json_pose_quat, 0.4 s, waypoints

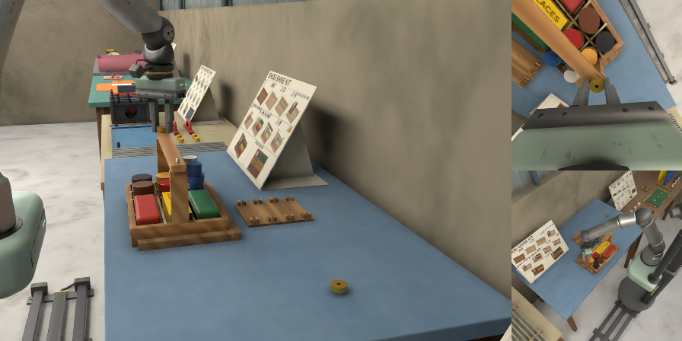R 406 341 177, 0 0 -100, -80 60 0, 27. Base. Camera 287 -946 441, 26 92 -28, 96 -27 0
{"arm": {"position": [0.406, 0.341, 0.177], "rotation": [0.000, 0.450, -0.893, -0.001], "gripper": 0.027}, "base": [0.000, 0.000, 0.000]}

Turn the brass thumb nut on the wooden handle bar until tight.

{"arm": {"rotation": [0.000, 0.454, -0.891, -0.001], "gripper": 0.042}}
